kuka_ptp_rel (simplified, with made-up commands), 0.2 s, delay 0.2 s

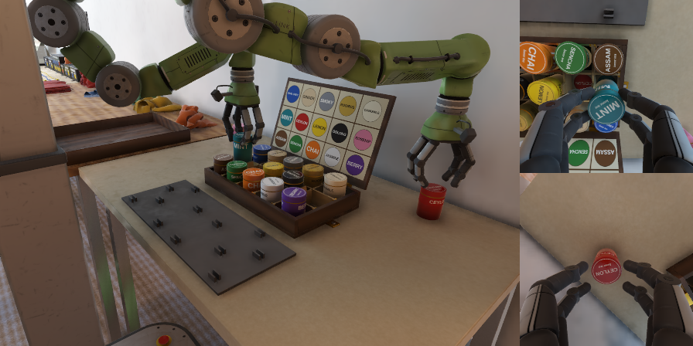R joints 20 30 33 29 144 112 -19, 606 -390 872, 0 0 -100, -80 60 0, 50, tips 18 -33 146, 18 32 146, -18 33 147, -18 -33 147. L joints -28 -18 45 89 111 158 50, 390 35 899, 0 0 -100, -1 100 0, 32, tips 19 24 146, 18 -24 146, -18 -26 146, -18 26 146. Torso joints 755. Base. Camera -155 -707 1189, 58 71 -39, 78 -63 1

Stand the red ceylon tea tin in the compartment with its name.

R: PTP_REL {A1 0.01, A2 0.69, A3 -1.91, A4 0.41, A5 0.57, A6 -1.14, A7 0.55}
R: GRIP(40.8)
R: SET_thumb({thumb_x 0.0, thumb_y 1.1, thumb_z 0.0})
R: SET_index({index_x 0.0, index_y -1.0, index_z 0.0})
R: SET_middle({middle_x 0.0, middle_y -2.2, middle_z 0.0})
R: SET_ring({ring_x 0.0, ring_y 2.2, ring_z 0.0})
L: PTP_REL {A1 -0.04, A2 0.31, A3 -2.13, A4 -0.70, A5 4.51, A6 -5.65, A7 4.56}
L: GRIP(16.8)
L: SET_index({index_x 1.0, index_y -0.1, index_z 0.4})
L: SET_middle({middle_x 1.0, middle_y -0.4, middle_z 0.4})
L: SET_ring({ring_x 1.0, ring_y -0.2, ring_z -0.4})
